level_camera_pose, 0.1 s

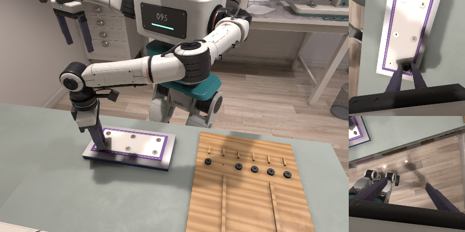R -402 357 842, 0 100 0, -82 0 57, 128. L -254 538 461, 0 100 0, 21 0 -98, 29. Base. Camera 587, 0 67 74, 100 0 0
R400589461500600500418500557128 L437635365500600500521500402029 B500500500

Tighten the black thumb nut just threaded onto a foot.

L437635365500600500533500405036
